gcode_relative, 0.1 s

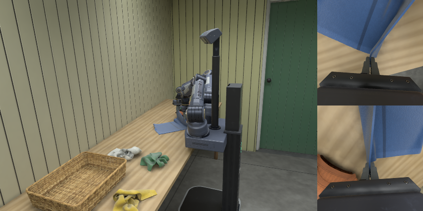R 422 -442 907, 10 9 -99, 70 70 13, 3. L 292 -281 907, 2 2 -100, -43 -90 -3, 3. Base. Camera -322 1624 1612, 40 -87 -28, -91 -40 -5

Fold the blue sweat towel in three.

T1 G91 G1 X-5.2 Y-5.7 Z-1.0 A0.9 B-0.6 C-0.4 S1.4
T2 G91 G1 X-3.9 Y-3.9 Z0.5 A0.6 B-0.7 C-0.5 S0.0
